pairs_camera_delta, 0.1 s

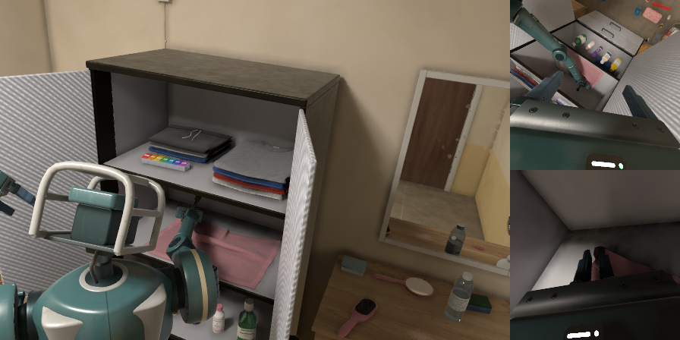R -305 186 1810, -20 -5 98, 95 22 21, 14. L -634 102 1079, 46 61 64, -88 21 44, 110. Camera 1799, 8 -91 -41

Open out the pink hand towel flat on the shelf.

R: position x=-2 y=+1 z=+3 rotation rx=+2.3 ry=+0.2 rz=+0.1 grip=+11 | L: position x=+0 y=+0 z=+0
